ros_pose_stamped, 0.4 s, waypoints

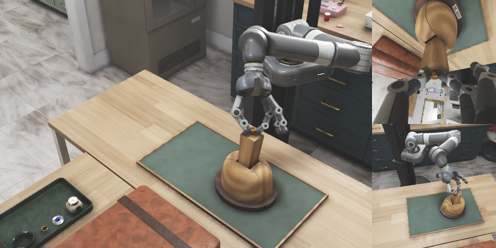R 564 -406 270, 61 -24 -75, 26 96 -9, 14, tips 0 -18 175, 30 94 176, 0 19 177, -30 95 176. Base. Camera 1592 -913 1198, -75 21 -62, 29 96 -3
pose: {position: {x: 0.5637, y: -0.4061, z: 0.2702}, orientation: {x: 0.110, y: 0.930, z: -0.089, w: 0.339}}
gripper: {position: 0.0142}
thumb: {thumb_x: 0.0000, thumb_y: -0.0181, thumb_z: 0.1750}
index: {index_x: 0.0303, index_y: 0.0945, index_z: 0.1765}
middle: {middle_x: 0.0000, middle_y: 0.0194, middle_z: 0.1773}
ring: {ring_x: -0.0303, ring_y: 0.0952, ring_z: 0.1759}
base: {forward: 0.0000, left: 0.0000, turn_left: 0.000}

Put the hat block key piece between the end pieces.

pose: {position: {x: 0.5671, y: -0.4120, z: 0.2624}, orientation: {x: 0.117, y: 0.936, z: -0.070, w: 0.324}}
gripper: {position: 0.0005}
thumb: {thumb_x: 0.0000, thumb_y: 0.0089, thumb_z: 0.1611}
index: {index_x: 0.0303, index_y: 0.0944, index_z: 0.1766}
middle: {middle_x: 0.0000, middle_y: -0.0236, middle_z: 0.1523}
ring: {ring_x: -0.0303, ring_y: 0.0955, ring_z: 0.1759}
base: {forward: 0.0001, left: 0.0000, turn_left: 0.000}
